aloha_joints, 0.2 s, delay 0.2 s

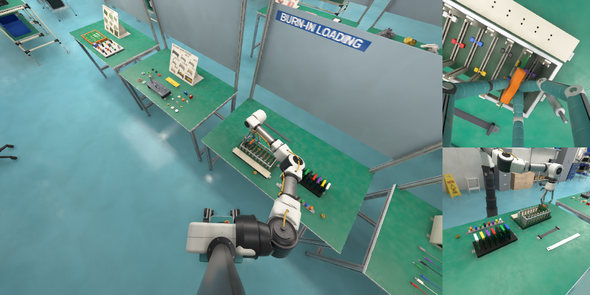R joints 66 29 -71 71 69 -91 -10, 679 -225 139, -3 -1 -100, 66 75 -3, 11, tips 0 -19 198, 8 6 197, -3 6 198. Torso joints 491. Base. Camera 42 -4 1198, 47 2 -88, 3 -100 0
[1.155, 0.512, -1.238, 1.240, 1.196, -1.589, -0.177, 0.06, 0.000, -0.019, 0.198, 0.008, 0.006, 0.197, -0.003, 0.006, 0.198, 0.491, 0.000, 0.000, 0.000]

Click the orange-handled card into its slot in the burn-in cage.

[1.175, 0.545, -1.217, 1.300, 1.215, -1.637, -0.157, 0.09, 0.000, -0.022, 0.198, 0.009, 0.007, 0.197, -0.007, 0.007, 0.198, 0.491, 0.000, 0.000, 0.000]
